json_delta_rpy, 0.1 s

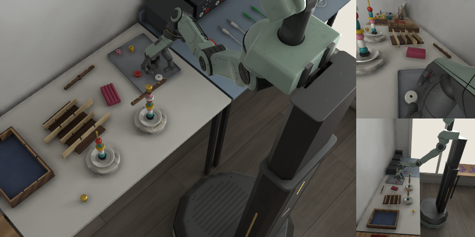R 595 -74 25, -39 25 -88, 55 84 0, 26, tips 22 25 129, 22 87 130, 8 52 89, -13 48 80. Base. Camera -325 785 1726, 35 -38 -85, -71 -70 2

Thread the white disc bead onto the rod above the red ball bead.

{"arm": {"position": {"x": -2.5, "y": 2.8, "z": -6.7}}}
